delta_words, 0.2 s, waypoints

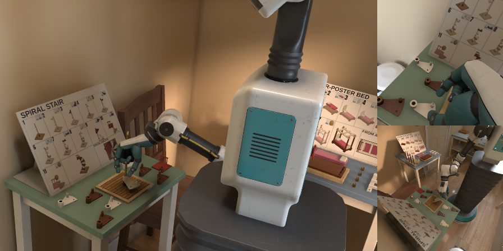R -131 738 1198, -16 92 -37, -92 0 40, 14, tips 15 26 124, 15 67 125, 7 44 74, -10 40 66, -21 39 60. Base. Camera 872, 4 42 91, 99 -10 0

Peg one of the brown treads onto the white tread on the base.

R left 15 near 11 ccw 9 open 1t501499500i500500500r500500500l499500500 B500500500
